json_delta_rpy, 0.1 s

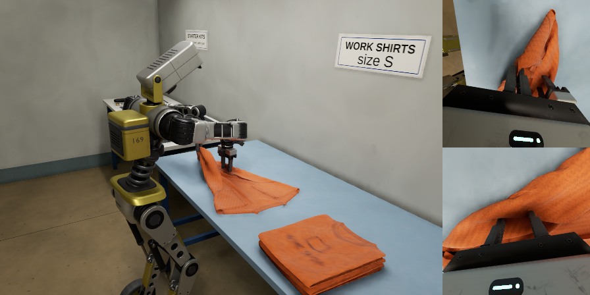R 480 42 19, -1 0 -100, -3 -100 0, 50. L 367 143 120, 0 0 -100, 99 -12 0, 4. Base. Camera -541 -1208 724, 58 74 -34, 79 -61 2

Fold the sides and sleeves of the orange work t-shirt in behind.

{"left": {"position": {"x": -5.3, "y": 1.0, "z": -2.8}, "rotation": {"roll": 0.0, "pitch": -0.5, "yaw": -0.1}, "grip": 0.00}}
